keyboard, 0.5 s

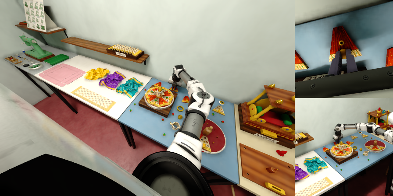R 246 616 672, 8 98 16, 89 0 -46, 13. Base. Camera 1449, 0 74 67, 100 0 0

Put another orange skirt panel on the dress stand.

> d60 r34 s46 e34 x13
